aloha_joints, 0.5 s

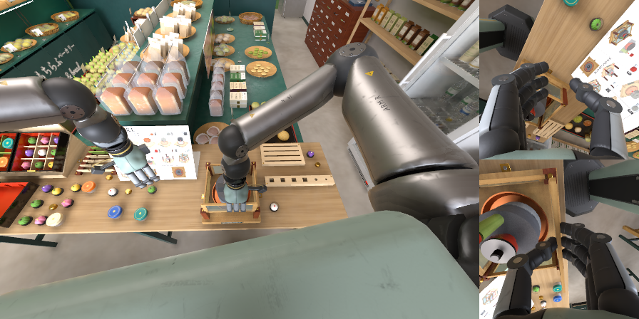R joints 95 16 -112 126 -67 -2 28, 314 -38 220, -12 3 -99, -98 17 12, 0, tips 0 -9 144, 23 8 146, 0 8 146, -23 8 146. L joints 116 49 -121 122 -72 9 -1, 447 252 307, -1 -1 -100, 94 34 -1, 31, tips 0 25 145, 23 -24 146, 0 -24 146, -23 -23 146. Torso joints 932. Base. Camera 125 -12 805, 54 -11 -83, -19 -98 0
[2.025, 0.863, -2.116, 2.131, -1.254, 0.153, -0.009, 0.25, 0.000, 0.025, 0.145, 0.023, -0.024, 0.146, 0.000, -0.024, 0.146, -0.023, -0.023, 0.146, 1.664, 0.281, -1.952, 2.204, -1.166, -0.034, 0.481, 0.00, 0.000, -0.009, 0.144, 0.023, 0.008, 0.146, 0.000, 0.008, 0.146, -0.023, 0.008, 0.146, 0.932, 0.000, 0.000, 0.000]

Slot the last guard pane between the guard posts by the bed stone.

[2.022, 0.862, -2.118, 2.130, -1.252, 0.149, -0.010, 0.25, 0.000, 0.025, 0.145, 0.023, -0.024, 0.146, 0.000, -0.024, 0.146, -0.023, -0.023, 0.147, 1.645, 0.267, -1.988, 2.183, -1.141, -0.066, 0.463, 0.00, 0.000, 0.018, 0.126, 0.023, -0.007, 0.139, 0.000, -0.009, 0.138, -0.023, -0.007, 0.139, 0.933, 0.000, 0.000, 0.000]
